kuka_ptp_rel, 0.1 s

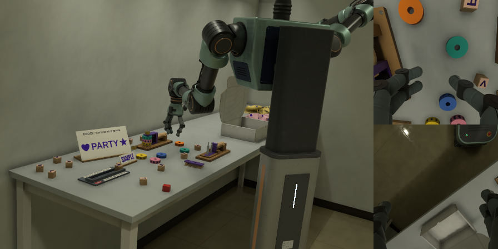R joints -16 126 104 122 -66 -78, 447 -462 1157, 0 0 -100, 0 100 0, 126, tips 0 -75 146, 12 74 147, -12 74 147. L joints 29 -7 71 -6 -100 28, 569 186 858, 0 0 -100, -90 -43 0, 38, tips 0 28 145, 12 -27 147, -12 -27 146. Torso joints 784. Base. Camera -1250 887 1346, 90 -38 -22, -37 -93 8

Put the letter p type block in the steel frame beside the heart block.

L: GRIP(37.6)
SET_base({forward -5.0, left 7.2, turn_left -2.96})
